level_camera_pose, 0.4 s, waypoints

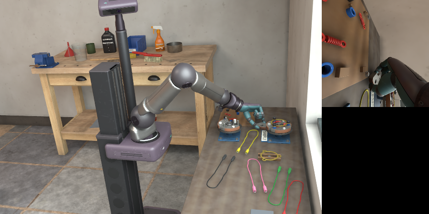R 401 811 1577, 43 76 -48, 82 -11 56, 17, tips 15 24 124, 15 69 125, 6 44 63, -10 41 57, -21 41 51. Base. Camera 829, -4 39 92, 99 10 0
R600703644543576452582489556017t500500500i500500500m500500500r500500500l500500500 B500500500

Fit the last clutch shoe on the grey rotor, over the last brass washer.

R601694647531585458589489543003t500510498i501492499m500501499r500502499l500501499
